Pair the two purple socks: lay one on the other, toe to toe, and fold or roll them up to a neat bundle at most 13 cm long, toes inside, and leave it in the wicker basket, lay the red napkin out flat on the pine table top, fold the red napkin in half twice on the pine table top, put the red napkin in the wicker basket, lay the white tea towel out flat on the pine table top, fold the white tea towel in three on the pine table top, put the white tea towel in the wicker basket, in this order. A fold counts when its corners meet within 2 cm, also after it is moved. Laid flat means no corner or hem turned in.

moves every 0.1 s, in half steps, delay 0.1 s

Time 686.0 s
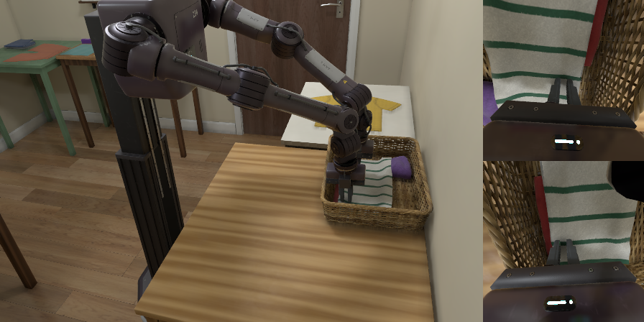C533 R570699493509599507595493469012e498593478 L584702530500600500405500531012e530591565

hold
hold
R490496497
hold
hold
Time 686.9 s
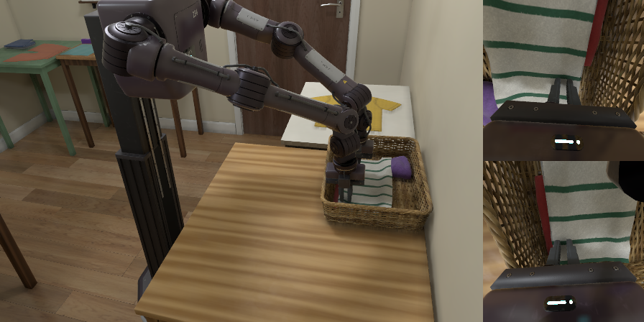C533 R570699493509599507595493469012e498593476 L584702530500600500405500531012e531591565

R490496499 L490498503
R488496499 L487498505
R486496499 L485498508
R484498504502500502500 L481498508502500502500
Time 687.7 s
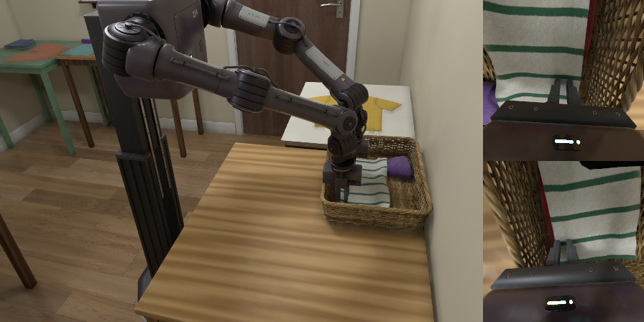C533 R567699494507599508595496469012e498592472 L580702532499600500405499531012e533589570

R486496501 L485498506
R488498501502500502500 L486498503500500502500e501496492
hold
hold
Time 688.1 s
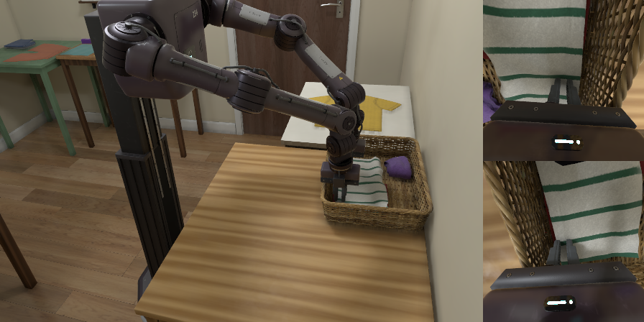C533 R565699494506599509595497469012e498592471 L578702533498600500405498531012e534587573

R494496499
hold
hold
R494486499 L496486502
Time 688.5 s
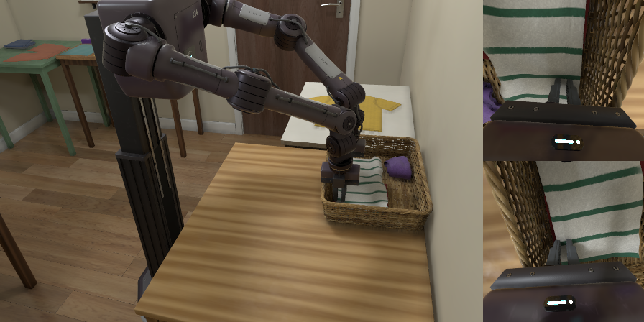C533 R565699494506599509595497469012e498592471 L578702533498600500405498531012e534587573

R494476499500498500504 L497474506500500500505
R498474498 L501472510
R498478498500498500512 L502478516500498498514
R502486498500498500500 L506484521500496498500
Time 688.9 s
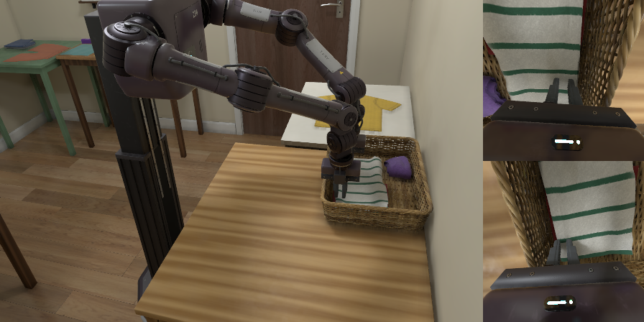C533 R565695494506599509595497470016e499590468 L578697534498600500405498531024e535584576

R506492495500496502508 L509492527500496498509
R504496498500494502500 L509496527500496498500
R504498498500496500504 L509498529500494498505
R500506496500496502500 L507504523500496498500
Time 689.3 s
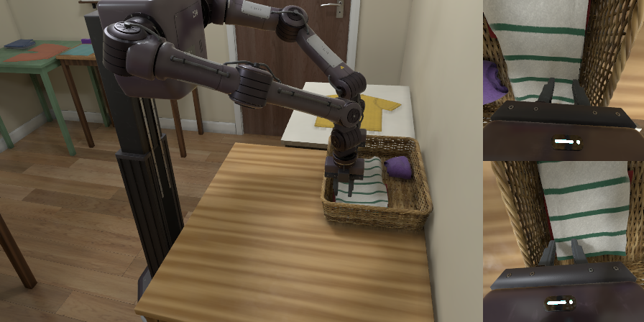C533 R567694494504599509596498473035e499589472 L581696540499600500404499527040e536583582

R500508496e492518561 L504508518500498498500
R498500500500498498500 L499506510500498498500
Re503494490 L496500504
Re504490485
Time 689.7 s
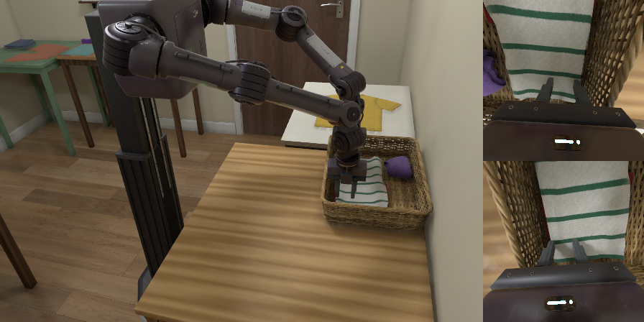C533 R569696494504600509597499475035e499591480 L582698544501600500403501525040e536583584

Re505488489
R492502499e502496502 L498502500
R492512499e494516519 L498512502
R492518499e491528529 L496518502
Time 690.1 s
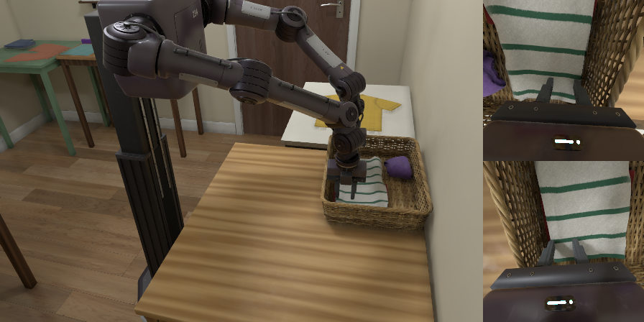C533 R569697493504600509597498475035e500588476 L582698544501600500403501525040e536584584

R494516499e487528532 L496514498
R494510501e489522525 L496510498
R492504499e493514513 L496506500
R492500497e496508504
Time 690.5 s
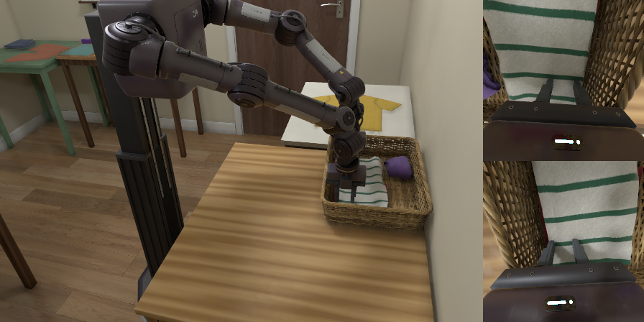C533 R569700494504600509597498475035e498593481 L582702544501600500403501525040e535586582

Re498506504 L496502500
R494498499
hold
hold
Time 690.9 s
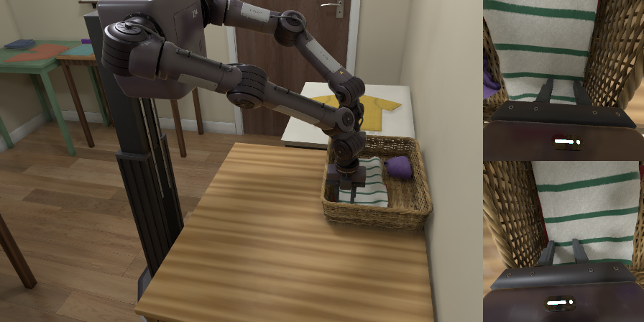C533 R569701494504600509597499475035e497594482 L582702544501600500403501525040e535586582

hold
hold
R492498499
R492500499
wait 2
R492500497500500500494 L496502500500500500490
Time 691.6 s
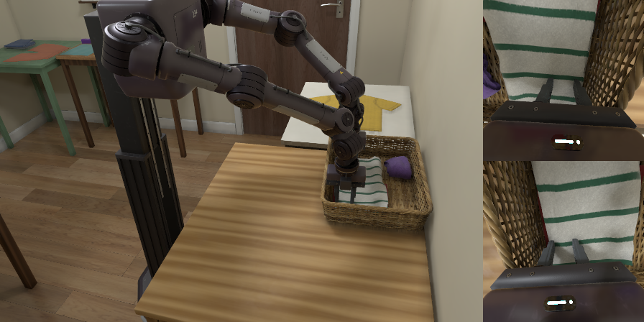C533 R569701494504600509597498475035e497594482 L582702544501600500403501525040e535586582

L496502500500500500490
R492498499500500500493 L496502500500500500490
R492498499500500500504
hold
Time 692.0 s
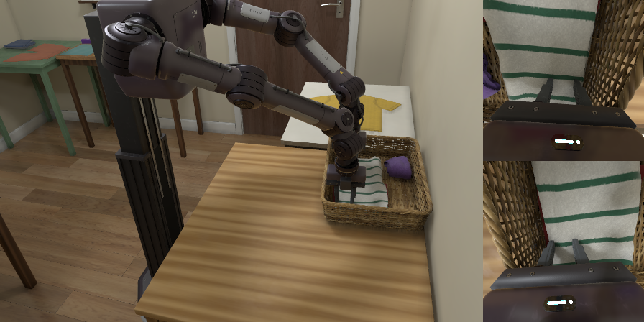C533 R569701494504600509597498475030e497594482 L582702544500600499403500525033e535587582

hold
R494500499500500500496 L498502500500500498490
L498502500500500498490
R494498499500500500494 L496502500500500500490
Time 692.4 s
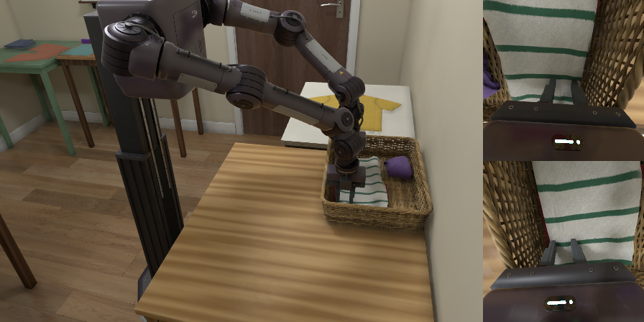C533 R569701494504600509597499475029e497594483 L582702544500600499403501525030e535587582

hold
hold
hold
R494500497502500500495 L498502498500500498490
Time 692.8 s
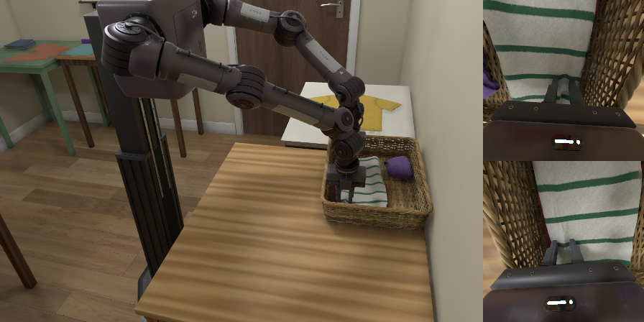C533 R569701494503600509597499475023e497595483 L582702544500600499403500525021e535587582

L498502498500500498490
L498502500500500500490
hold
hold
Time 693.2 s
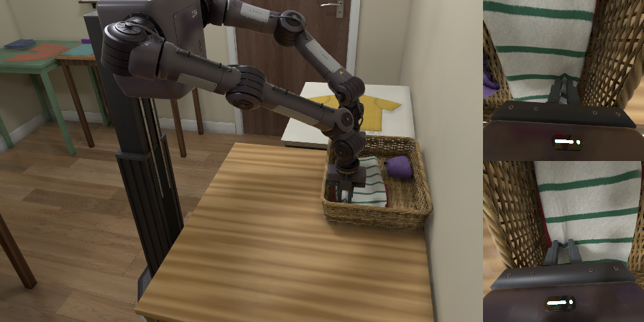C533 R569701494503599510597499475019e497595483 L582702544500600499403500525011e535587582

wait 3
R492492497e507488487 L498494500
R492482497 L498484500
R494470497 L498472498
R492462499 L496464500
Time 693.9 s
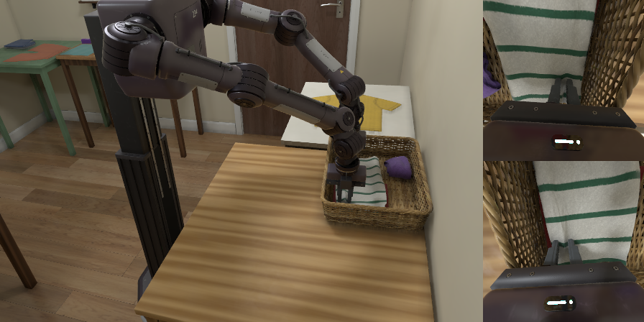C533 R569700493503599510597499475018e498592480 L582701544500600499403500525011e535586582

R492458499 L496458500
R492458499 L496458500
R492466499e502486486 L496466498
R494476499e500496496 L496478500
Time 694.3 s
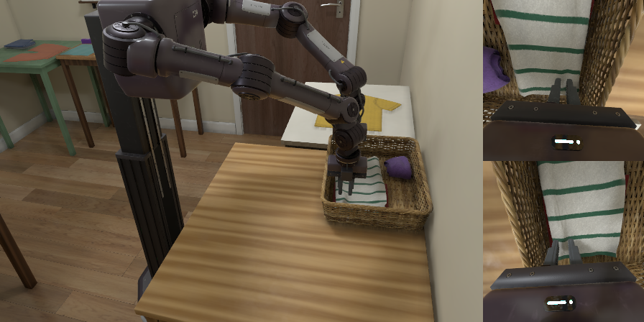C533 R569691494504599510597499475018e501583472 L582692544500600499403501525011e537580587

R494488497500500500500e500504504 L498488500
Re499506506
hold
hold
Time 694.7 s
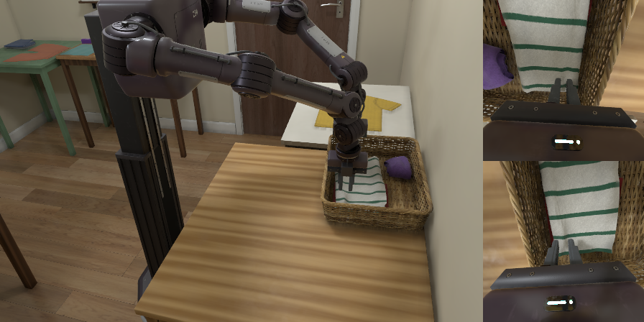C533 R569689493504599510597499475018e501582470 L582690544500600499403500525011e537578588

hold
hold
R496500498
hold
R496500500
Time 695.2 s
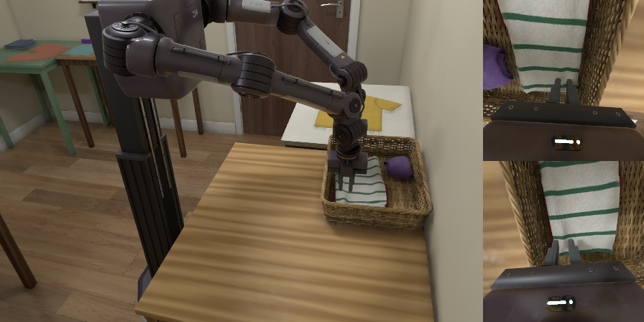C533 R569689493504599510597499475018e501582470 L582690544500600499403500525011e537579588

hold
hold
hold
R489488493 L499502506
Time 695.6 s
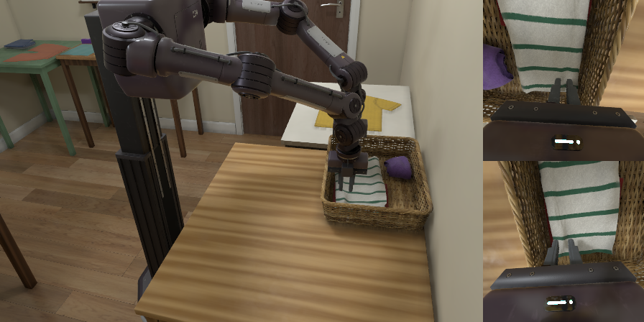C533 R569689494504599510597499475018e501583471 L582690544500600499403500525011e537579588

R487476489502500500500 L504506516
R487468487 L507510523
R484466486504500498500 L509512523
R480466478504500498500 L506516521
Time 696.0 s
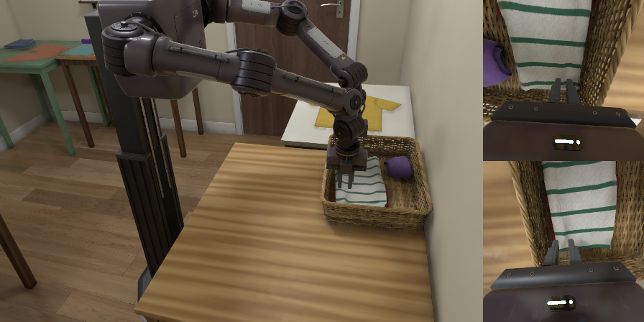C533 R567684492504599511597499475018e501579464 L584692548500600499403500525011e537579589

R477466472506500499500 L502518516
R474470467506500499500 L497520508
R472478461504500500500 L494520505
R472482461504500500500 L492518503
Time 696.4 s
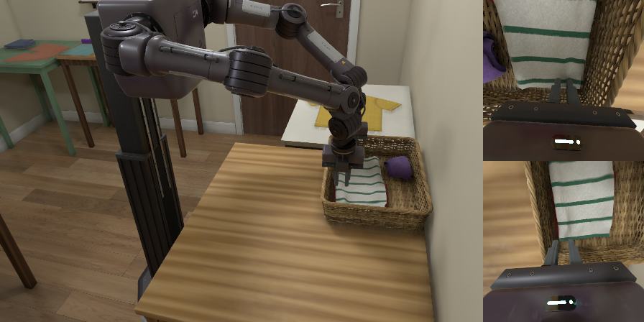C533 R563678485506599514597498475018e498573450 L585697551500600499403500525011e536582589

R471486459506500497500 L490516505
R472488461 L488512505
R474490465504500500500 L488510503
R481492474 L492508503
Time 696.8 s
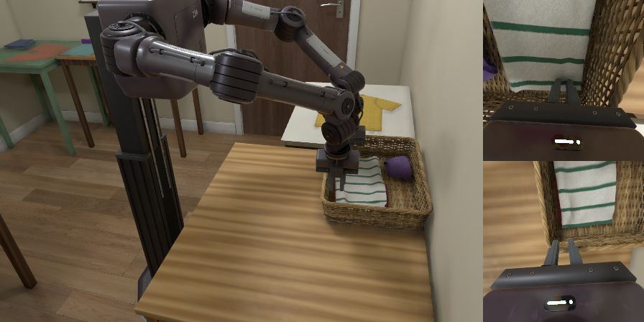C533 R557675477507598517597498475018e492570438 L583700552500600499403500525011e535585589

R486494483502500500500e495492490 L494502503
L494492501
R496498496 L496480500
L498468498
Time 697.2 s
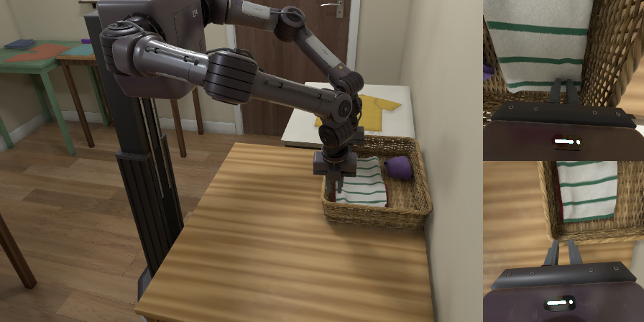C533 R555674474507598519597498475018e490568434 L582700552500600499403500525011e535585589

L497458494
R498498500 L497456490
L495458492e506474499
L495468494
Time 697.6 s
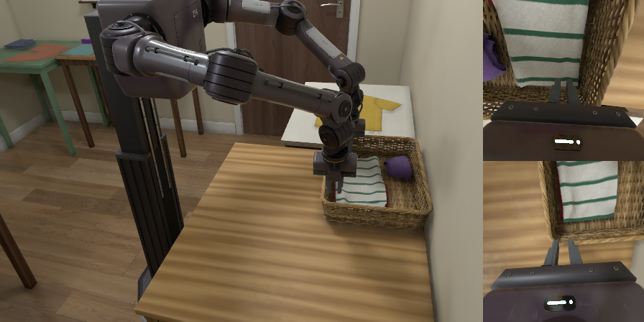C533 R555674473507598519597498475018e490568434 L583692550500600499403501525011e536580592

L496480496
L496490498
hold
hold
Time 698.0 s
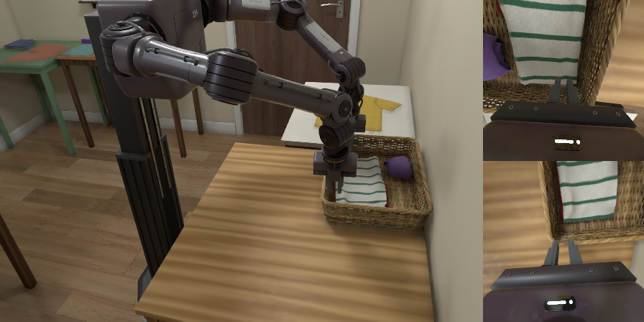C533 R555674473507598519597498475018e490568434 L582688550500600499403500525011e537577593

hold
hold
R498498500
R500500502
hold
R498498500
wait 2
R519504506495502490497 L494468501
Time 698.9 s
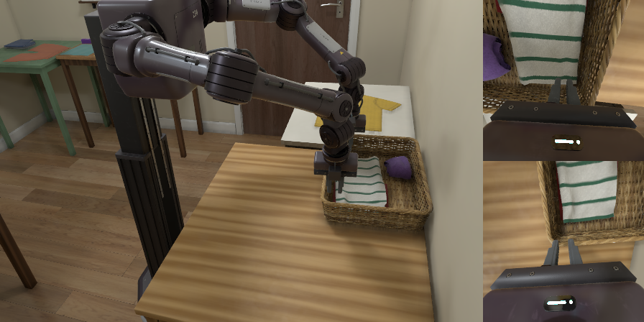C533 R556674474507598519597498475018e490569434 L582688550500600499403500525011e537577593

R544510513490502479492 L490438501500500498505
R556514520487500473500 L484420504
R560516520485502471493 L473418509502502500517
R556518514487502473500 L453426515
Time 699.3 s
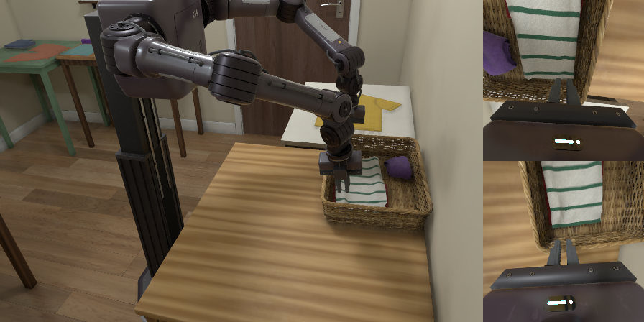C533 R564676476519597512595484474010e492571438 L580677550501600499403501525011e537570599

R551518509490502477500 L432438519500502502533e486464554
R545520503490502479500 L416448523500504502500e480470560
R540520502490500481500 L408454526500504502540e476480557
R536522500492500483500 L404456526500504502540e472482559
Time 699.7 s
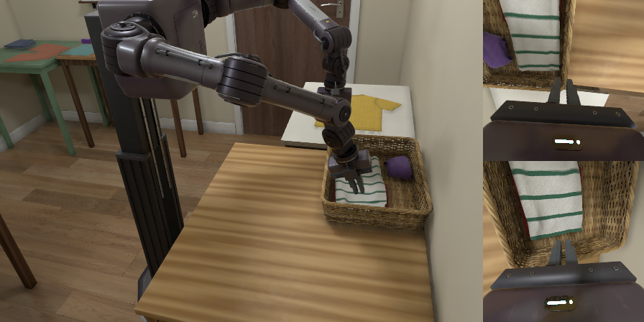C533 R576681479536593503591466475007e495575444 L567663554501600500404501527016e533562613

R538520502492502483493 L406456526500504500540e470484556
R536520500492502483500 L410460526500502502529e471488547
R532516501492500483500 L416462523500502502520e472490541
R524512499495500487500 L437472517
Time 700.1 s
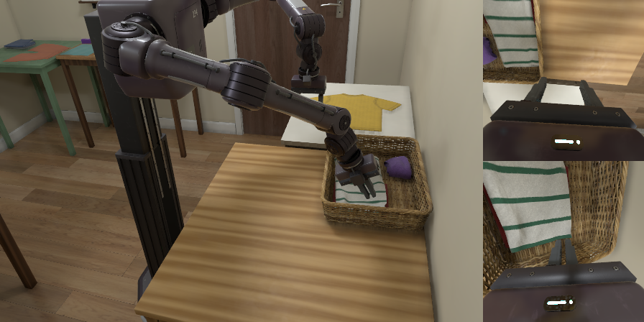C533 R585686479548588497585453477007e497581451 L547654560501600499404501530074e526558626

R514508499497500492500 L459482510502502502500
L480490504
L494496499
R498498500
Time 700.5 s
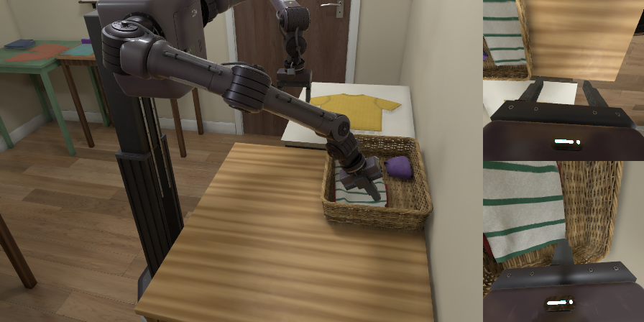C533 R589688479553584495582447479000e497584455 L538649563500600500405500531080e522557631

hold
hold
hold
hold
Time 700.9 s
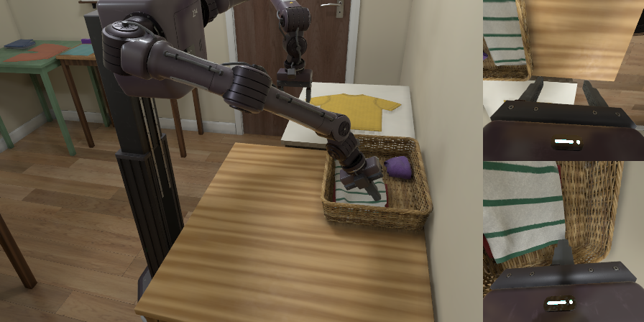C533 R589688479553585495582447479000e497584455 L538649563500600500405500531080e522557631

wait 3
L498500496
hold
L498498498
hold
hold
R506506497
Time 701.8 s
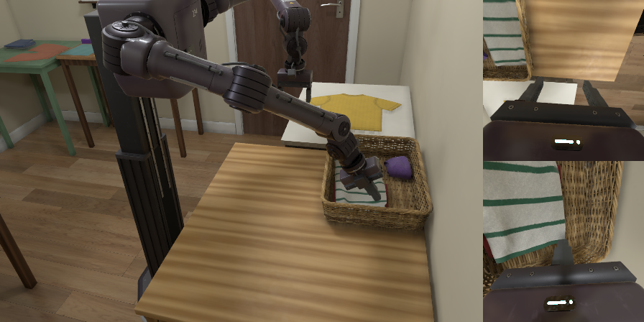C533 R589688479553585495582447479000e497584455 L538650563500600500405500531080e522557630

R513516495e499534528
R515524494
R515526494
R513524495
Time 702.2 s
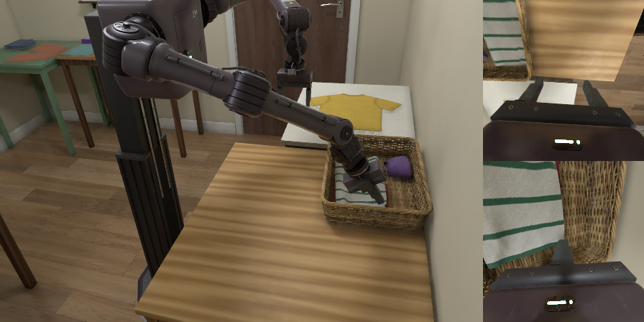C533 R592692478553585495582447479000e497589459 L538650563500600500405500531080e522558630

R507526493
R501530490498502500500
R502516496500502500500
R502498504502500498500
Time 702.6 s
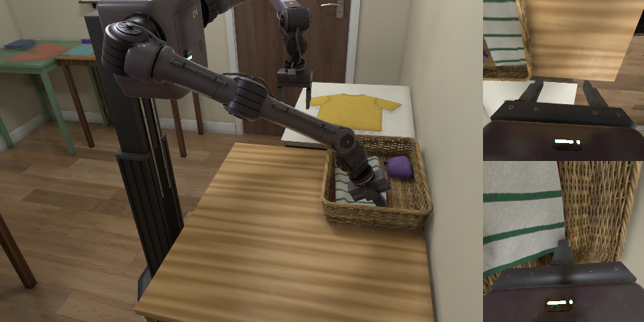C533 R595699477553585494582447479000e495598473 L538650563500600500405500531080e522558630

R500494500
R493498493 Le504496498
hold
R492496497
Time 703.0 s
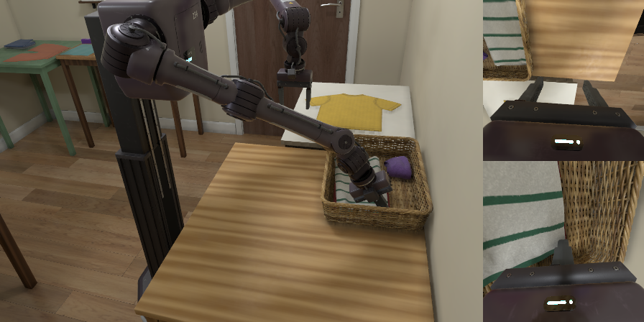C533 R597700478553585495582447478000e494602480 L538650563500600500405500531080e522558630

hold
hold
hold
hold
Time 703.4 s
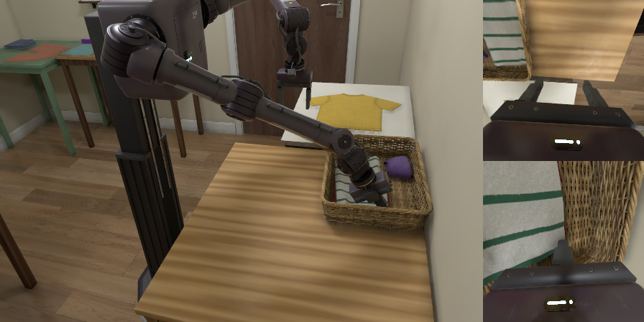C533 R597700477553584495582447478000e494602480 L538650563500600500405500531080e522557630

R487494495e509488469
R488482497498500500500e517468436
R484464502e517454416
R478456502
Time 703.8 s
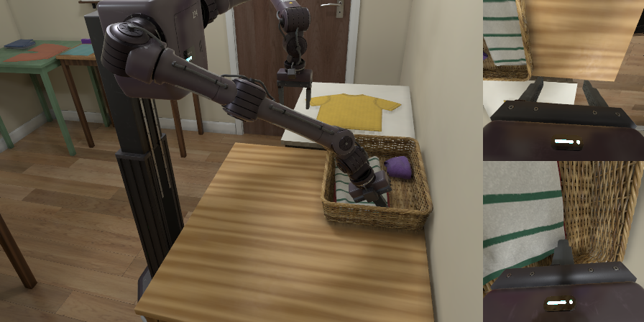C533 R596698477553584494582447478000e496598473 L538650563500600500405500531080e522557630

R471454507
R467460512
R475470509 L496498500
R483482506
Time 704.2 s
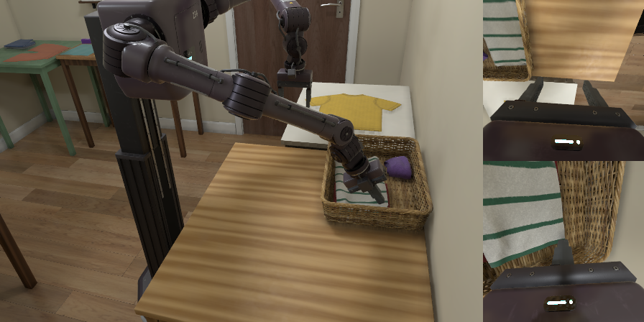C533 R591689478554584494582446479000e497588456 L538650563500600500405500531080e522557630

R490492503
R496496498
hold
hold
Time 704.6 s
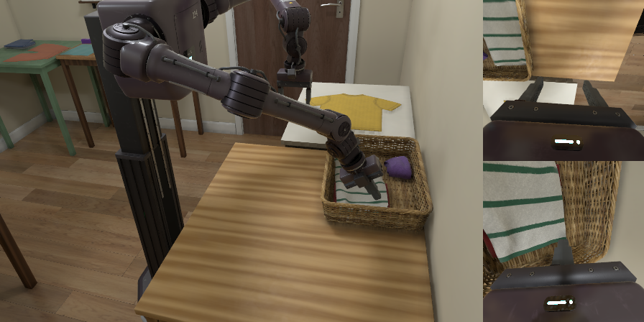C533 R589687479553584494582447479000e496586453 L538650563500600500405500531080e522557630

R501494494500490498500
R507490489498482496500
R508488483495476494500
R510486483495472494500
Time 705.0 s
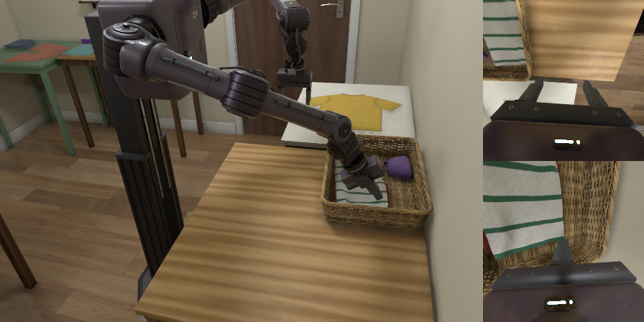C533 R590686478555584497583446485000e496585451 L538650563500600500405500531080e522557630

R512486481495470494500
R514484480493468495500
R512484481493468495500
R512484483495470492500
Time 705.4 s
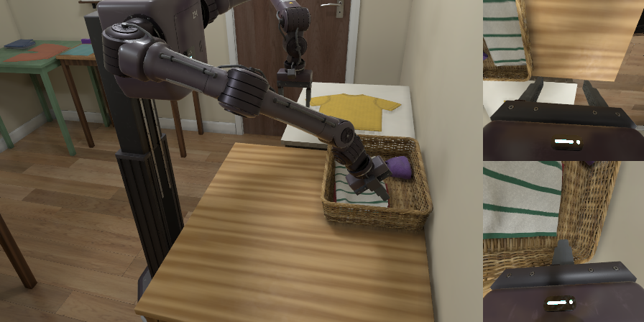C533 R594684474558582506581442506000e495583448 L538650563500600500405500531080e522557630

R512486483495472494500
R510486483495474494500
R507488489498482496500
R501494492498490498500
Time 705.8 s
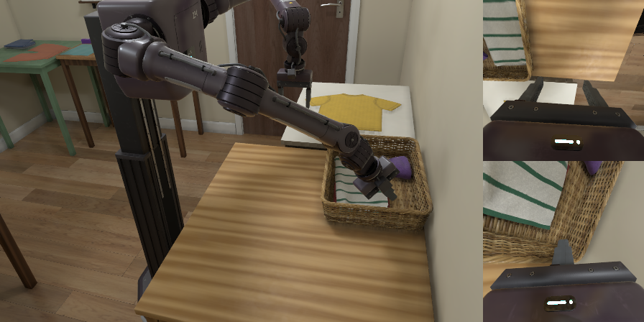C533 R597681470559579516575439526000e495581446 L538650563500600500405500531080e522557630

hold
hold
R476478503501506506510
R452460505501512512524
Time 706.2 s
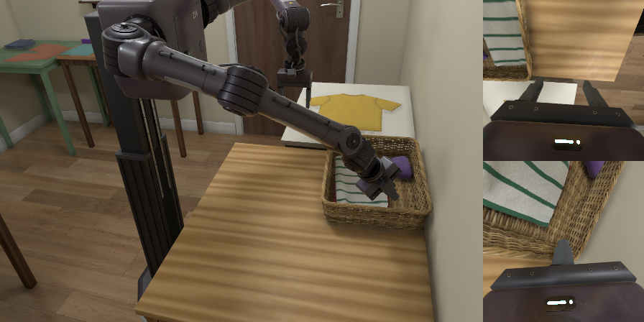C533 R598680470558579518573439530000e495581446 L538650563500600500405500531080e522557630

R434446507502518516500
R422442508500520520535
R416446507500520522500
R410458504502520522514
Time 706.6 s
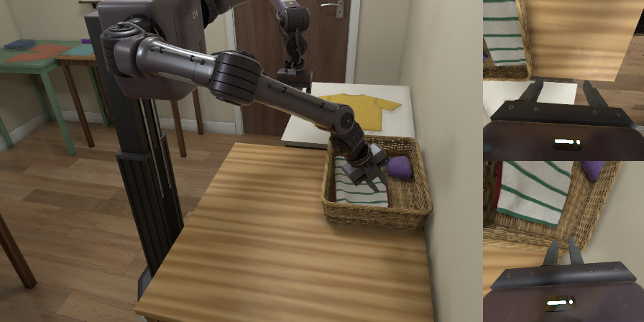C533 R585670471551585512583448520028e491569436 L538650563500600500405500531080e522557631

R406468502502520522500
R403474500500520520508
R401476498500520520500
R397478499500518520507e477480476
